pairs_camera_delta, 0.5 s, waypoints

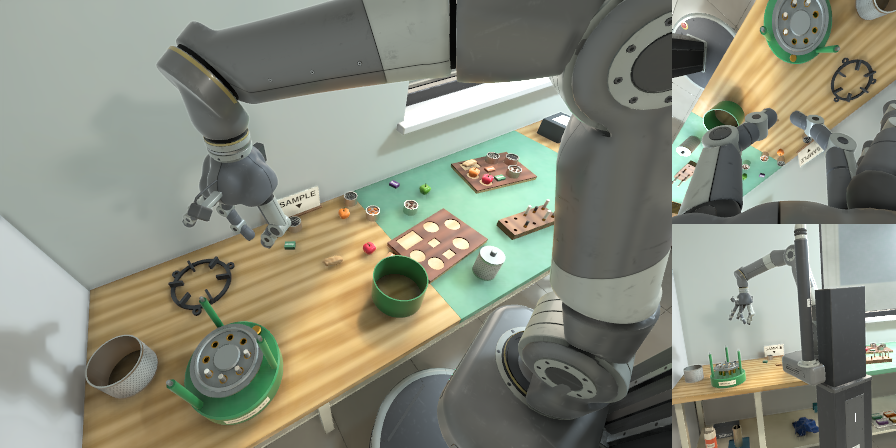R -145 18 555, 1 69 72, -92 -28 28, 17, tips 0 -22 176, 30 124 157, 0 19 178, -30 124 157. Camera 767, -4 -69 -72

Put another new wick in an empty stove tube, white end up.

position x=+131 y=-112 z=+101 rotation rx=-0.3 ry=-2.6 rz=-3.4 grip=-1 thumb thumb_x=+0 thumb_y=+1 thumb_z=+0 index index_x=+0 index_y=-1 index_z=+1 middle middle_x=+0 middle_y=+0 middle_z=+0 ring ring_x=+0 ring_y=+0 ring_z=+0
